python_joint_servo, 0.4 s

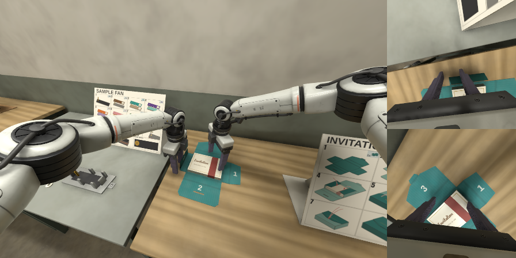R joints 106 33 -125 87 -75 64 131, 526 -210 32, 4 1 -100, -100 -9 -4, 100. L joints 92 -7 -112 50 -73 76 113, 536 -34 15, -2 2 -100, 86 -51 -2, 50. Torso joints 368. Base. Camera 153 -19 502, 78 -18 -59, -22 -97 0
right.servo_j([1.857, 0.579, -2.182, 1.514, -1.304, 1.115, 2.287])
right.gripper.move(0.100)
left.servo_j([1.608, -0.123, -1.954, 0.866, -1.282, 1.332, 1.981])
left.gripper.move(0.050)
torso.move(0.368)
base.move(0.000, 0.000, 0.000)

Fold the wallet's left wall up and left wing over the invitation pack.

right.servo_j([1.849, 0.591, -2.201, 1.546, -1.348, 1.061, 2.322])
left.servo_j([1.616, -0.117, -1.927, 0.855, -1.254, 1.352, 1.951])
